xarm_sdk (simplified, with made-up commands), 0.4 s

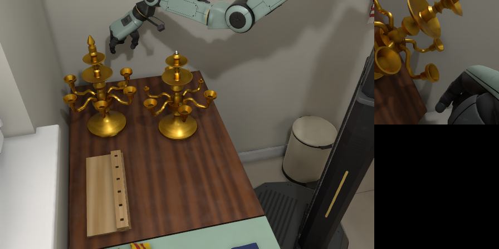R 826 46 236, 32 -22 -92, 58 81 0, 41, tips 20 14 149, 20 97 150, 8 52 90, -13 49 79. Base. Camera 12 1094 1009, 33 -66 -68, -89 -45 0
arm.set_servo_cartesian([826.3, 46.4, 235.5, 179.7, 23.1, 144.4])
arm.set_gripper_position(303)
arm.move_thumb(19.7, 14.4, 149.0)
arm.move_index(19.6, 97.0, 150.4)
arm.move_middle(8.1, 52.2, 89.7)
arm.move_ring(-13.3, 48.5, 79.4)
base.move(0.0, 0.0, 0.0)

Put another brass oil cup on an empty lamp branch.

arm.set_servo_cartesian([864.1, 36.2, 219.9, 179.5, 24.0, 144.9])
arm.set_gripper_position(301)
arm.move_thumb(19.7, 14.5, 149.0)
arm.move_index(19.6, 97.2, 150.4)
arm.move_middle(8.1, 52.2, 89.8)
arm.move_ring(-13.3, 48.5, 79.5)
base.move(-0.1, 0.0, 0.0)
